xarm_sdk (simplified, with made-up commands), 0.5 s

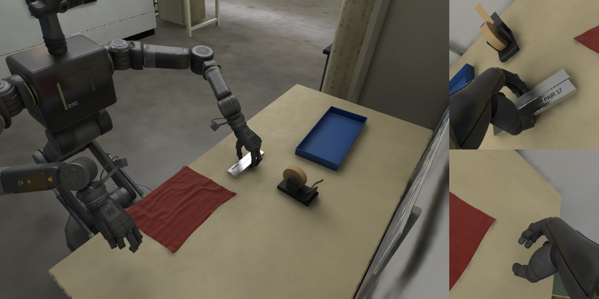R 612 -227 884, 0 0 -100, 100 0 0, 36, tips 15 21 125, 24 72 125, 6 72 125, -10 40 66, -21 39 60. L 635 291 814, 0 0 -100, -100 3 0, 38, tips 15 -19 124, 23 -72 125, 6 -72 125, -10 -40 63, -21 -40 57. Base. Camera 1103 -429 1592, -48 60 -64, 78 63 0
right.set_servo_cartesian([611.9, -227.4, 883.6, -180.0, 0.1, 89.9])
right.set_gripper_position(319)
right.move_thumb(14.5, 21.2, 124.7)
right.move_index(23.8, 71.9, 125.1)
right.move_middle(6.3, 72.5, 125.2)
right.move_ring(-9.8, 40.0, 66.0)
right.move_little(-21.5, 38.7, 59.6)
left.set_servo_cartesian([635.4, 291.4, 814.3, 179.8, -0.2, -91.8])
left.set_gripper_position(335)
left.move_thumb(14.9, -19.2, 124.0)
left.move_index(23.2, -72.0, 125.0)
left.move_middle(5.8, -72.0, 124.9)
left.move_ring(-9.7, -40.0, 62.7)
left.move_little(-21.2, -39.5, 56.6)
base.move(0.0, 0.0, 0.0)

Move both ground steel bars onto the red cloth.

right.set_servo_cartesian([612.6, -226.8, 883.4, -180.0, 0.1, 89.9])
right.set_gripper_position(321)
right.move_thumb(14.6, 21.1, 124.8)
right.move_index(23.8, 72.0, 125.0)
right.move_ring(-9.8, 40.0, 65.9)
right.move_little(-21.4, 39.2, 59.4)
left.set_servo_cartesian([634.9, 291.7, 833.8, 179.5, -0.1, -91.8])
left.set_gripper_position(203)
left.move_thumb(18.5, -57.0, 111.5)
left.move_index(21.4, -52.8, 120.1)
left.move_middle(5.3, -53.8, 118.9)
left.move_ring(-9.7, -39.9, 58.7)
left.move_little(-20.9, -40.6, 53.3)
base.move(0.0, 0.1, 0.0)
